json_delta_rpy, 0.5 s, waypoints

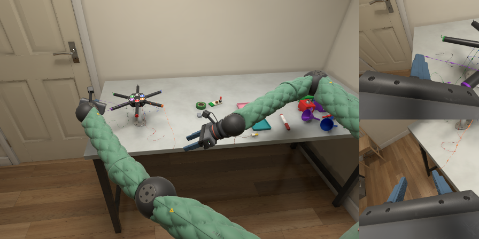R 765 -14 924, 68 46 -57, 53 -85 -5, 60. L 1270 106 963, 74 -58 -33, -67 -66 -34, 0. Camera 306 541 1582, 54 -59 -60, -73 -68 1

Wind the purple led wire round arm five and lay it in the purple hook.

{"right": {"position": {"x": -0.5, "y": -0.5, "z": 0.9}}, "left": {"position": {"x": -1.6, "y": 7.5, "z": -22.2}, "rotation": {"roll": -0.5, "pitch": -0.5, "yaw": -0.4}}}
